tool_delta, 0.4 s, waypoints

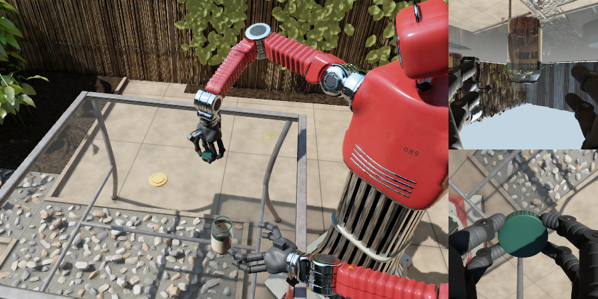R -46 928 1029, 0 100 0, -69 0 72, 35, tips 19 -25 145, 18 25 146, -18 27 146, -18 -27 146. L 79 858 593, -66 42 63, -69 0 -72, 104, tips 18 60 147, 18 -60 146, -18 -60 146, -18 60 147. Camera 1674, 1 66 75, 100 -1 0

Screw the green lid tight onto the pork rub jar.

R504496380501500452485t499525490i500463483m500462483r500538483 L500500500500500500501t500500500i500500500m500500500r500500500
